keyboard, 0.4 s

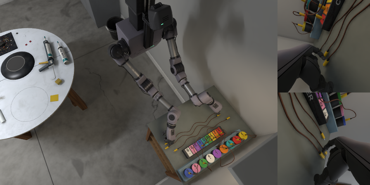R 198 1345 166, -48 84 -25, 39 -5 -92, 45, tips 15 5 122, 24 87 123, 5 43 74, -11 40 66, -27 38 60. L 627 1344 416, 46 84 29, -60 5 80, 45, tips 15 -5 121, 24 -88 123, 5 -43 74, -11 -40 66, -27 -38 59. Base. Camera 1367, -1 92 38, 100 1 0

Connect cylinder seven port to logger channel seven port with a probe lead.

R> f8 L> f8
